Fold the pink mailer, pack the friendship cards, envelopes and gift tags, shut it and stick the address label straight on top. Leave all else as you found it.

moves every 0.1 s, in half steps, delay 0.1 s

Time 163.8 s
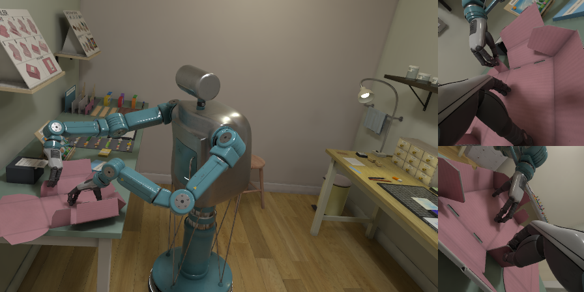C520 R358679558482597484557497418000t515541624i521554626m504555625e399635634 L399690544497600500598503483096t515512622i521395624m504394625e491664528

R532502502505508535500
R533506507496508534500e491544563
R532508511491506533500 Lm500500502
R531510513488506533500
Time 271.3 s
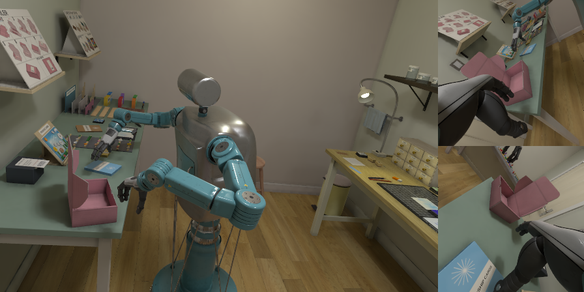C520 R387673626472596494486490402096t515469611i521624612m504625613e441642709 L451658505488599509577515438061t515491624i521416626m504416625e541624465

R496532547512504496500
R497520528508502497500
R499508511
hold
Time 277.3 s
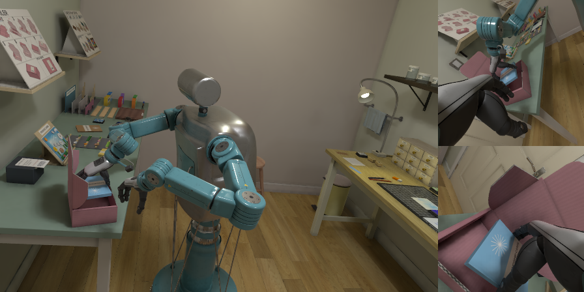C520 R404669543486597520412497452096t501488621i522606623m504607624e410636614 L451658505489599509577514438061t515491624i521416626m504416625e541624465

hold
R500526500e497494502
R500554500e498502504
R500564500e502516506
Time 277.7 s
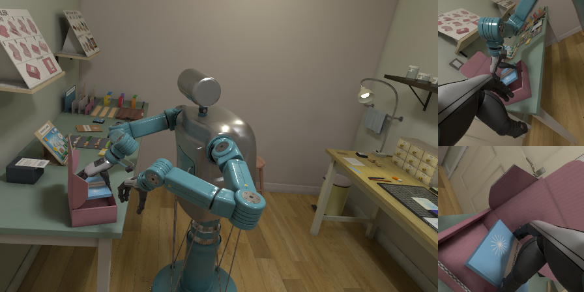C520 R404671543486597519412497452096t501488621i522606623m504607624e410636614 L451658505489599509577514438061t515491624i521416626m504416625e541624465

R500560500502500499500
R500556500
R503554500
R500542500
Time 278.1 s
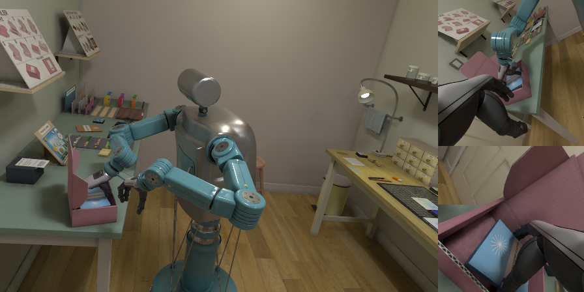C520 R404684543486597520412497453096t501488621i522606623m504607624e411640615 L451658505489599509577514438061t515491624i521416626m504416625e541624465

R500530500
R500514500
hold
hold
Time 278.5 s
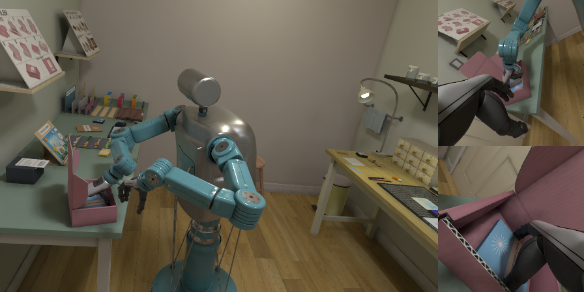C520 R404690543486597520412497453096t501488621i521607623m504607624e412644616 L451658505489599509577514438061t515491624i521416626m504416625e541624465

R500502500t500513503i500492502m500491501
Rt500504501i500497501m500497501
Rt500499500i500501500m500501500
Rt500499500i500501499m500501499
Rt500499500i500501499m500502499
Ri500502498m500502498
R500496500t501499500
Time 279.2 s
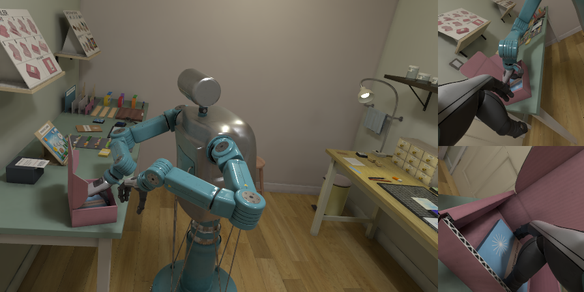C520 R404690543486597520412497453096t501485620i521609622m504610623e412644616 L451658505489599509577514438061t515491624i521416626m504416625e541624465

R500476500t502499500i500502499m500501499
R500454500t500499500i500500501m500499501
R500442500i500498502m500499501
R499440498t502499500i500497502e491468495
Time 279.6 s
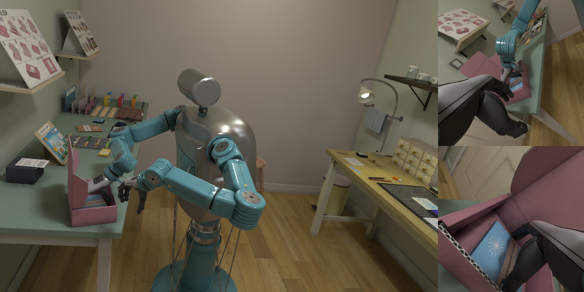C520 R404686543486597520412497453096t502484620i521611621m504611622e411642616 L451658505489599509577514438061t515491624i521416626m504416625e541624465

R499442498t508499501m500499501e489464493
R500442500t510500501e488456494
R500442500t509501501e488448494
R500444500t506502501e489446496
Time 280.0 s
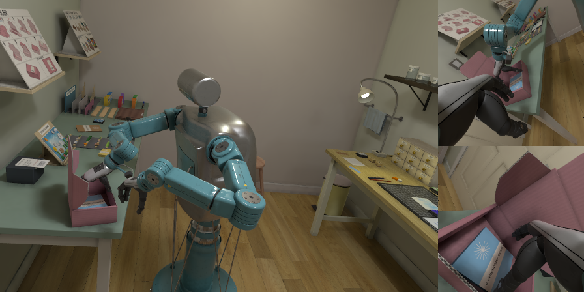C520 R404673543486597520412497452096t508483620i521608623m504610623e409634614 L451658505489599509577514438061t515491624i521416626m504416625e541624465

R500466500e493464498
R500488500t502501500i500501500
hold
Rt501500500
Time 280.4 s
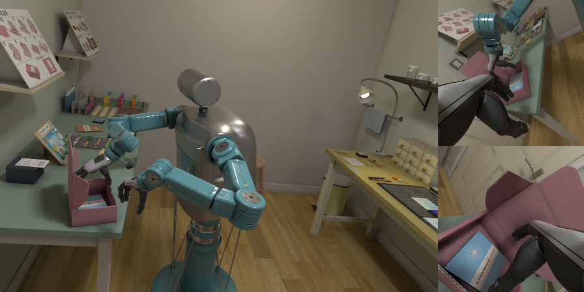C520 R404666543486597520412497453096t514485621i521609623m504609624e407627614 L451658505489599509577514438061t515491624i521416626m504416625e541624465

R501494502t501496498i500503498m500503498 L502496503
R502464512500504500500t501492496i500509495m500509495e491460507 L520482522
R502436529498508501500t501486492i500514490m500513491e484420518 L536470538
R505444560497516500500t501486492i500513491m500513491e479414537 L529474530
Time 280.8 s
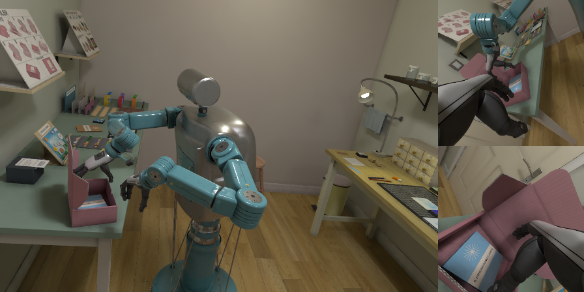C520 R404661545486597520411497454096t516480619i521615619m504615620e407624614 L454656508489599509577514438061t515491624i521416626m504416625e542623465

R509474588497522500500t498492494i500508493e476430557 L511490514
R509494601497526500500t499496496e480438562
R510498602497528500500e486436565
R508500603497528500500e493436565
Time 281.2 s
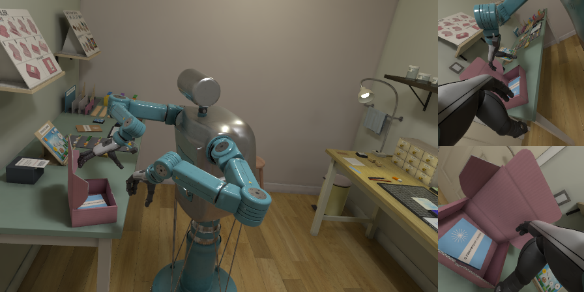C520 R407655563489597519405495469096t515468611i521625611m504626613e402608625 L456653510489599509577514438061t515491624i521416626m504416625e545621465

R501504601499528498500e498436565
R481512595499528498500e501442571
R459520586497530500500e503454572
R438528573497530500500e501478568
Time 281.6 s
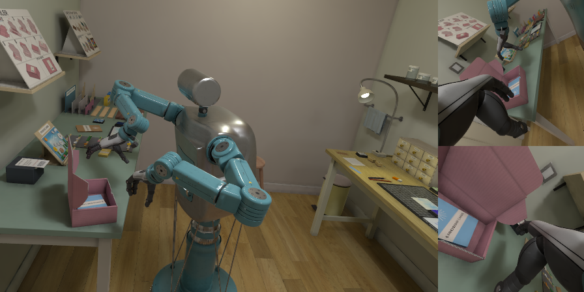C520 R405657583493598519401495488096t515468610i521625611m504626613e402595639 L456653510489599509577514438061t515491624i521416626m504416625e545621465

R425530557497526500500
R425532544497522500500
R433528535497520500500
R454520526500514500500
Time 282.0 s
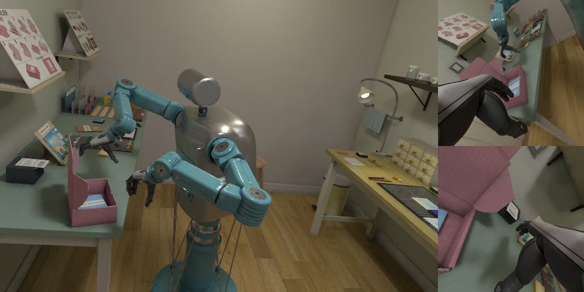C520 R391663595497598517400495507096t515468610i521625611m504626613e402595652 L456653510489599509577514438061t515491624i521416626m504416625e545621465

R471510515500508500500
R488506507
R495502504
hold
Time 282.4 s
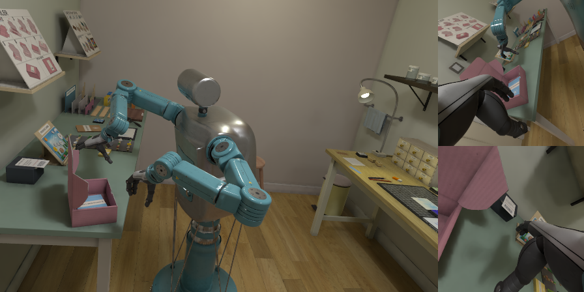C520 R386666598498599517401496513096t515468610i521625611m504626613e401597656 L456653510489599509577514438061t515491624i521416626m504416625e545621465

hold
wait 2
L500498500
hold
hold
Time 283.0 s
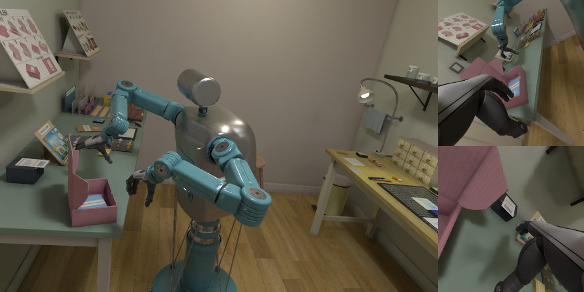C520 R385665598498598517401495513096t515468610i521625611m504626613e402597656 L456653510489599509577514438061t515491624i521416626m504416625e545621465

hold
B501497498
B503488493
B506477485
B509465476
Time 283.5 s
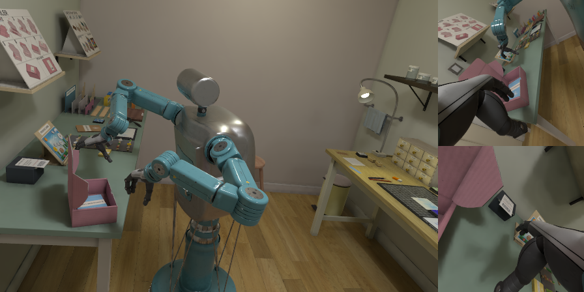C520 R384665602498598517401495514096t515468610i521625611m504626613e401597659 L453653513489599509577514437061t515491624i521416626m504416625e542621466

R497502502 B512455469
B514447465
B515441462
B515439459
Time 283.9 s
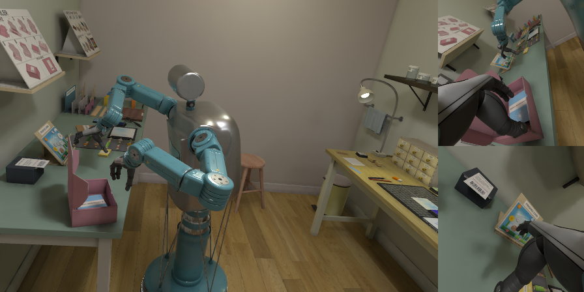C520 R370665632499598517403495523096t515468610i521625611m504626613e394597684 L431653537490599510570514430061t515491624i521416626m504416625e518621480

B515439459
B514442461
B513447464
B512454469
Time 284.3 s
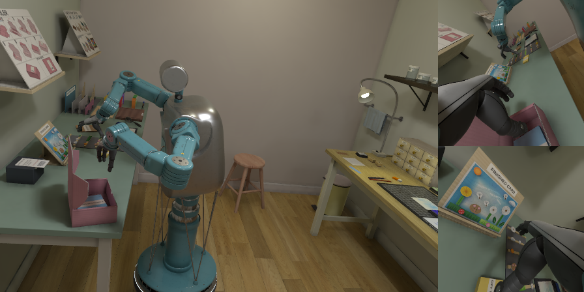C520 R358666672502599517406496535096t515468610i521625611m504626613e388597720 L407653570492599511561514422061t515491624i521416626m504416625e486621503

B510464475
R500498497501500502500 B507475483
R502498496 L502500496 B503487491
hold
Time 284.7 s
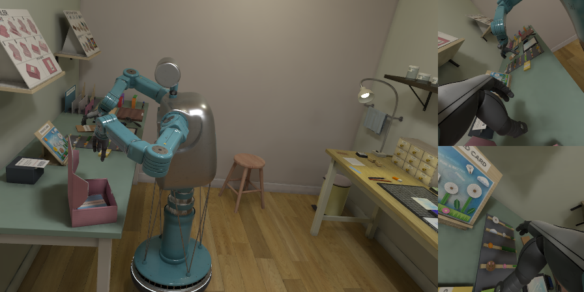C520 R353666695502599517409495541096t515468610i521625611m504626613e386597744 L395653590493599511556514418061t515491624i521416626m504416625e467621519

hold
hold
hold
hold
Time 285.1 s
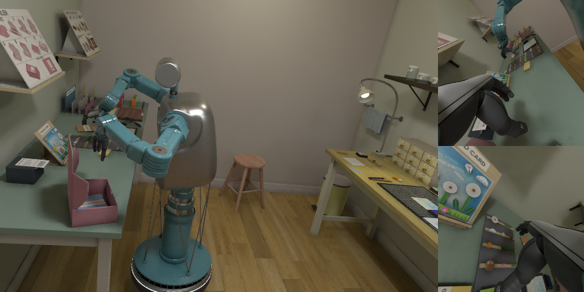C520 R354665694502598517409495541096t515468610i521625611m504626613e386597745 L395653589492599512556514418061t515491624i521416626m504416625e466621520

hold
hold
R482506535498508501500 L483506472
R466514570498518501500 L468512444
R459518586497522500500 L462516433
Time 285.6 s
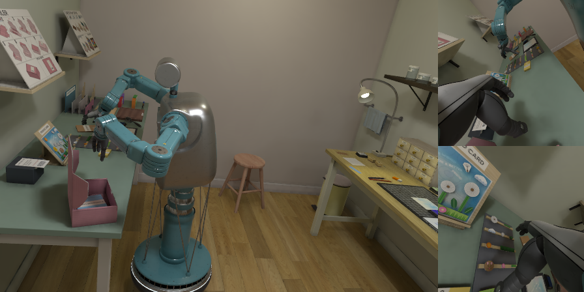C520 R352666697502599517410494543096t515468610i521625611m504626613e387598747 L394653587492599512556514418061t515491624i521416626m504416625e466621520

R458518585497520500500e526510548 L462516433
R458516585498520501500 L466514438
R458516585497520502500 L470512447
R458516585497522502500 L479508463
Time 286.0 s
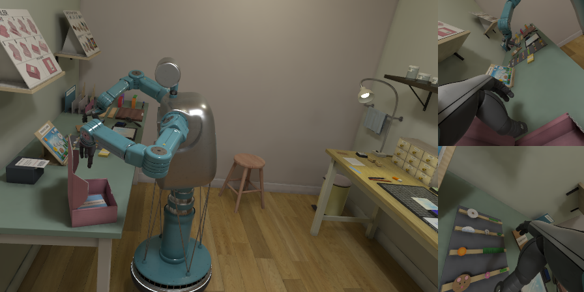C520 R344669715505599515418495557096t515468610i521625611m504626613e392601757 L386657574492599512555514418061t515491624i521416626m504416625e466622520

R461516585498522501500 L487504477
R459516584498520501500e516512523 L494502489
R459518584497520502500e515506519
R458516585497520502500
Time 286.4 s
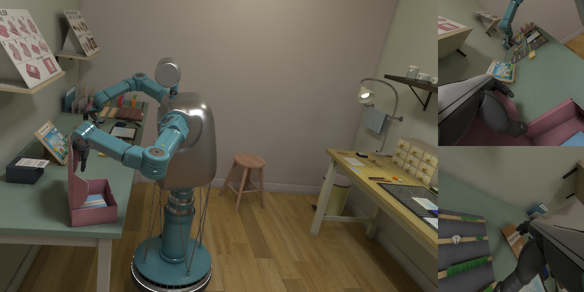C520 R336673733506599512428496569096t515468610i521625611m504626613e397605764 L383658568492599512556514418061t515491624i521416626m504416625e464624520

R459516586498520501500
R459518584498520501500
R458516582498520504500
R463514576498520504500
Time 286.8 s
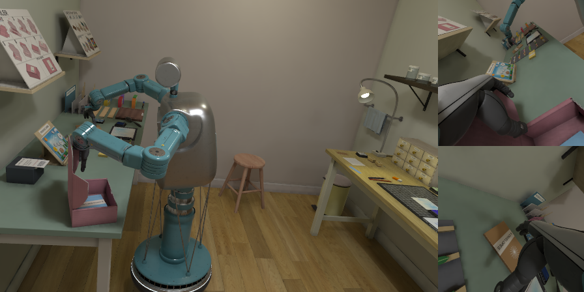C520 R327677751507599509439498579096t515468610i521625611m504626613e398607766 L383658568492599512556514418061t515491624i521416626m504416625e464623520

R470512565498516501500
R477510544500510500500
R486506527501506502500
R494502512e498496497
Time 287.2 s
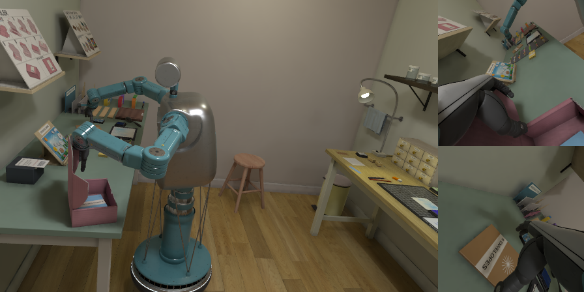C520 R321679765507600506448498586096t515468610i521625611m504626613e397610764 L383658568492599512556514418061t515491624i521416626m504416625e464623520

hold
hold
hold
R500500500500502500500
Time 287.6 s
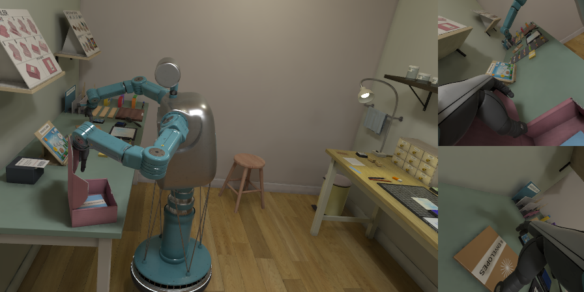C520 R320680766506600507449497586096t515468610i521625611m504626613e396610764 L383658568492599512556514418061t515491624i521416626m504416625e464623520

hold
L499500498
hold
hold
hold
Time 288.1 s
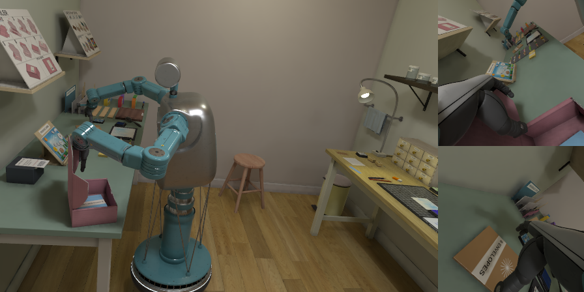C520 R320680767507600507450497587096t515468610i521625611m504626613e396610764 L382658568492599512556514418061t515491624i521416626m504416625e464623520

R495524504500498500500t500506504i500495504m500494505 L524498511
R494548505t500510507i500490508m500488508 L548496525
R497554505t500511508i500489509m500487509 L566488534
R498542501t500508505i500489507m500494504 L570480536
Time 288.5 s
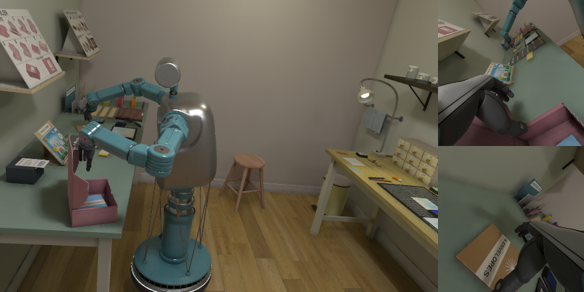C520 R319686767507600507449498586096t515474615i521619616m504618619e395612763 L389657571492599511556514418061t515491624i521416626m504416625e469620520

R500530500i500493504m500495503 L571476531
R500520500t500503502 L566474524
R500512500m500499501 L558478518
Rt500499498i500496501m500497501 L546484512
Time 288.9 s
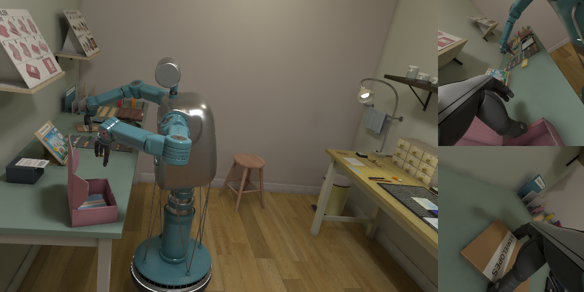C520 R319692767506600507450497586096t515480620i521611622m504611623e394616761 L403652577492599511556514418061t515491624i521416626m504416625e482609521

Rt500508502i500492503m500495502 L525492506
Rt500511503i500492503m500494502
Rt501514504i499489504m500489503
R500506500t501514504i499486505m500489503
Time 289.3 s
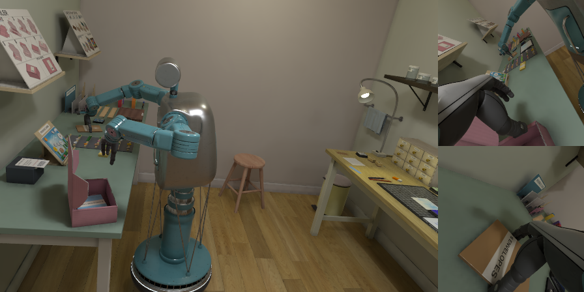C520 R319691767506600507450497586096t514483620i521607623m504610624e394616761 L408650578492599512556514418061t515491624i521416626m504416625e488603522

Rt501509502i500489504m500492502 L498500501
Rt501504500i500491503m500496501
Rt501501500i500493503m500497501
Rt502511504i500499500m500490501
Rt501512504
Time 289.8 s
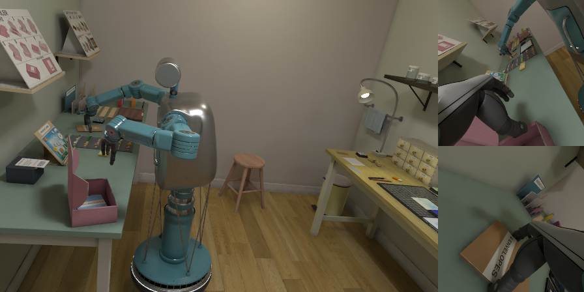C520 R319691767506600507450497586096t515484620i521606624m504606625e394616761 L408651578492599512556514418061t515491624i521416626m504416625e488603522

hold
hold
Rt501511503i500497501m500491501
hold
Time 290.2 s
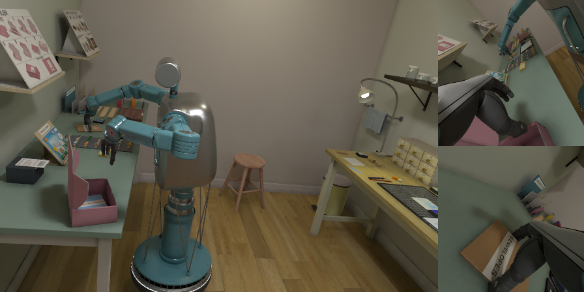C520 R319691767506600507449497586096t515485621i521608623m503607624e394616761 L408650578492599512556514418061t515491624i521416626m504416625e488603522

Ri500497501
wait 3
R501506502
R501500502
R501494502500500500500
R500486500
R500474500
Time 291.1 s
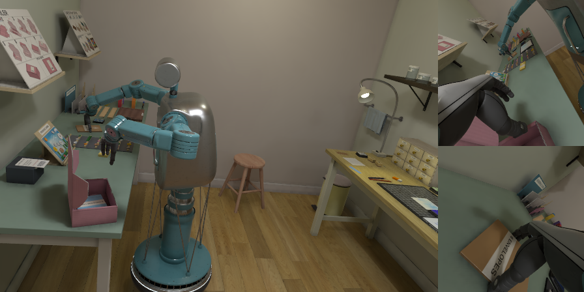C520 R319691767507600506449498586096t516486622i521609623m503607624e394616762 L408651578492599512556514418061t515491624i521416626m504416625e488603522

R502462496e507474505
R513454474500494500500
R524450447500488500500
R537460427500482500500
